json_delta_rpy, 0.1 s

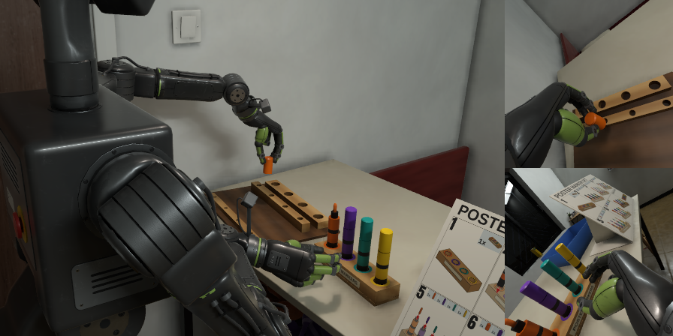R 505 35 844, 96 8 -28, 8 -100 0, 33, tips 15 23 124, 24 70 125, 6 71 125, -10 40 66, -22 39 59. L 617 425 914, -2 -4 -100, -99 -11 3, 17, tips 15 -31 124, 24 -63 125, 6 -63 125, -10 -41 58, -22 -41 53. Base. Camera -148 -699 1405, 50 79 -36, 85 -53 2

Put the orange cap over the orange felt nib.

{"left": {"position": {"x": -0.6, "y": -22.0, "z": 8.3}, "rotation": {"roll": -0.5, "pitch": 0.4, "yaw": 0.8}, "grip": 0.02, "index": {"index_x": -0.3, "index_y": 1.0, "index_z": -0.9}, "ring": {"ring_x": 0.1, "ring_y": -0.6, "ring_z": -1.1}}}
